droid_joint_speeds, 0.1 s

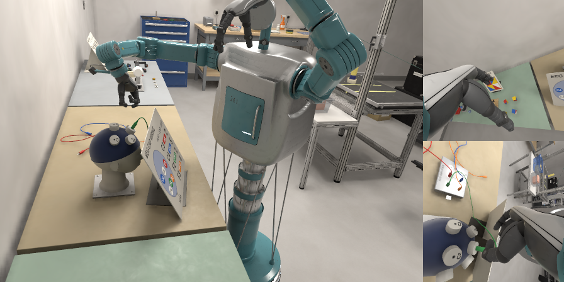R joints 97 51 -86 85 -66 108 11, 459 -282 319, 18 44 -88, -90 -28 -33, 16, tips 17 25 106, 17 69 108, 6 43 74. L joints 129 37 -63 92 88 -115 55, 428 194 646, 0 0 -100, -100 0 0, 96, tips 15 12 123, 21 -106 124, 4 -106 125. Torso joints 353. Base. Camera 1063 769 793, -64 -63 -45, -73 68 8

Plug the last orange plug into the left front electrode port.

[-0.11, 0.02, -0.06, -0.31, 0.05, 0.02, 0.10, 0.82, 0.000, 0.000, 0.000, 0.000, 0.000, 0.000, 0.000, 0.000, 0.000, 0.00, 0.00, 0.00, 0.00, 0.00, 0.00, 0.00, 0.00, 0.000, 0.000, 0.000, 0.000, 0.000, 0.000, 0.000, 0.000, 0.000, 0.000, 0.000, 0.000, 0.00]
